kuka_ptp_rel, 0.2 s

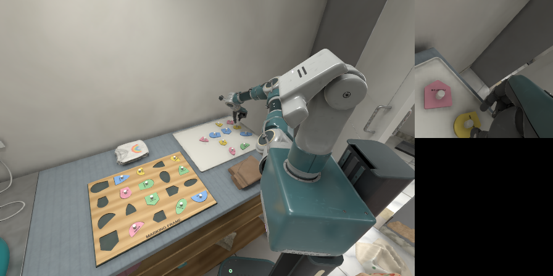R joints 44 108 -86 69 76 -62 105, 124 -807 65, -1 -1 -100, -64 -77 2, 16, tips 15 25 124, 15 69 126, 6 43 74, -10 40 66, -21 39 59. Torso joints 652. Base. Camera 246 315 735, 6 -80 -60, -100 -9 2

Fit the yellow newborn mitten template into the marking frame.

PTP_REL {A1 -0.18, A2 -0.68, A3 -0.51, A4 -0.71, A5 0.10, A6 0.22, A7 -0.08}
GRIP(12.9)
SET_thumb({thumb_x 0.1, thumb_y 2.6, thumb_z 0.0})
SET_index({index_x 0.1, index_y -3.1, index_z 0.0})
